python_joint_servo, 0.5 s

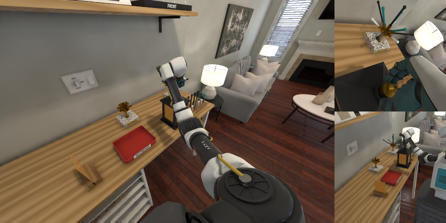R joints 55 28 77 -1 -101 29, 564 -508 261, 1 1 -100, 68 -74 0, 32, tips 14 23 125, 24 70 125, 6 70 125, -10 41 63, -22 39 56. Torso joints 410. Base. Head -37 38. Camera 65 -57 625, 62 -47 -62, -61 -80 0
arm.servo_j([0.953, 0.493, 1.347, -0.010, -1.764, 0.501])
arm.gripper.move(0.032)
arm.move_thumb(0.014, 0.023, 0.125)
arm.move_index(0.024, 0.070, 0.125)
arm.move_middle(0.006, 0.070, 0.125)
arm.move_ring(-0.010, 0.041, 0.063)
arm.move_little(-0.022, 0.039, 0.056)
torso.move(0.410)
base.move(0.000, 0.000, 0.000)
head.move(-0.650, 0.664)

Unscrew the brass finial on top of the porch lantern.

arm.servo_j([1.213, 0.315, 0.803, -0.564, -1.885, 1.237])
arm.move_thumb(0.014, 0.024, 0.124)
arm.move_middle(0.006, 0.071, 0.125)
arm.move_ring(-0.010, 0.041, 0.065)
arm.move_little(-0.021, 0.039, 0.060)
